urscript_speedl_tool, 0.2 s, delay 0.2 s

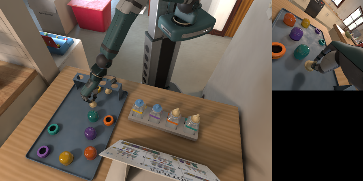R -223 736 483, -3 100 -2, -78 -3 -63, 0, tips 15 36 124, 16 56 125, 6 44 71. Base. Camera 812, 1 80 60, 100 -2 0

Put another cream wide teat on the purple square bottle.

speedl(in_tool([0.185, -0.054, -0.122, 0.02, 0.01, -0.30]), a=5)
rq_move(254)
set_thumb([0.000, 0.000, 0.000])
set_index([0.000, 0.000, 0.000])
set_middle([0.000, 0.001, -0.011])
set_base([0.000, 0.000, 0.00])
